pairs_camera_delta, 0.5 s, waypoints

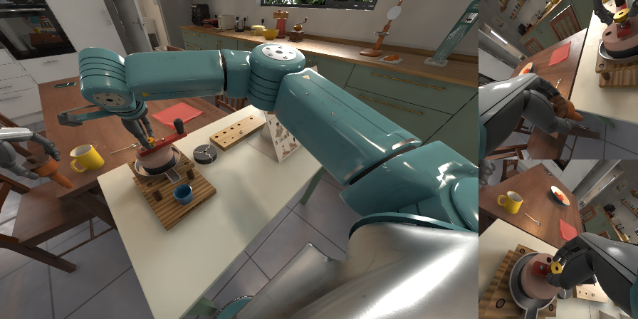R -267 -55 461, 1 70 71, -40 -65 65, 29, tips 16 26 124, 21 69 125, 4 70 125. L -502 13 408, 0 70 71, 2 71 -70, 46, tips 16 -14 125, 22 -74 125, 4 -76 125. Base. Camera 494, 0 -70 -71

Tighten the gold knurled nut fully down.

R: position x=+2 y=+0 z=-2 rotation rx=-0.6 ry=-32.1 rz=-31.7 grip=-5 thumb thumb_x=-1 thumb_y=+4 thumb_z=+0 index index_x=-1 index_y=-3 index_z=+0 middle middle_x=+1 middle_y=-1 middle_z=+0 | L: position x=+0 y=+0 z=+0 grip=-15 thumb thumb_x=+2 thumb_y=-28 thumb_z=-6 index index_x=-1 index_y=+16 index_z=-3 middle middle_x=+0 middle_y=+10 middle_z=-2
